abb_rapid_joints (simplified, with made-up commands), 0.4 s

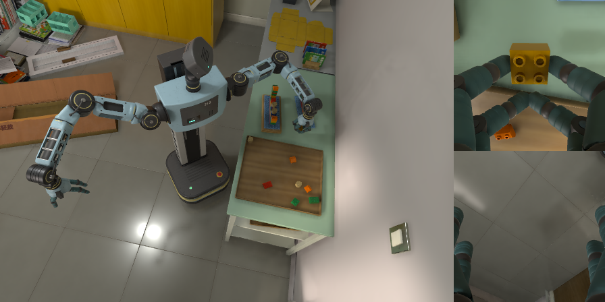R joints 33 130 -57 83 -55 79 50, 215 -671 229, 0 0 -100, 0 100 0, 112, tips 19 -66 131, 19 66 131, -19 66 131, -19 -66 131. L joints 86 105 -95 105 -91 82 62, 327 536 83, 0 -1 -100, 47 88 -1, 26, tips 19 21 130, 19 -21 131, -19 -6 127, -19 5 126. Torso joints 640. Base. Camera 844 -306 1358, -40 27 -88, 47 88 5
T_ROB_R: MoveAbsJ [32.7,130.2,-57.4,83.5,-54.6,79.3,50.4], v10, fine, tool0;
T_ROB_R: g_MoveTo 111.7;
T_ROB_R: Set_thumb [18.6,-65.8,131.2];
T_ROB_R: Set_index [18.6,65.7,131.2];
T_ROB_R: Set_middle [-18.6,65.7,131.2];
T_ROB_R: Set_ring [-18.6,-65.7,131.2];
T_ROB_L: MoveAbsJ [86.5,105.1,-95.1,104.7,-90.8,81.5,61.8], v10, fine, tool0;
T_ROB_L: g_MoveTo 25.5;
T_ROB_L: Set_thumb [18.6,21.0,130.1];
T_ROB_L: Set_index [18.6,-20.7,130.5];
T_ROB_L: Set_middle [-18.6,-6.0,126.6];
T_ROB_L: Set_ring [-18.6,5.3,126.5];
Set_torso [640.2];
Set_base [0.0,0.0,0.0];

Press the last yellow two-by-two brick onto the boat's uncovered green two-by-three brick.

T_ROB_R: MoveAbsJ [32.3,130.3,-57.3,83.5,-54.4,79.2,50.3], v10, fine, tool0;
T_ROB_L: MoveAbsJ [86.6,106.0,-94.4,87.8,-89.1,82.5,44.4], v300, fine, tool0;
T_ROB_L: g_MoveTo 10.6;
T_ROB_L: Set_thumb [18.6,7.0,126.1];
T_ROB_L: Set_index [18.6,2.3,121.5];
T_ROB_L: Set_middle [-18.6,1.0,122.6];
T_ROB_L: Set_ring [-18.6,-1.5,122.6];
Set_base [-0.2,0.1,0.0];
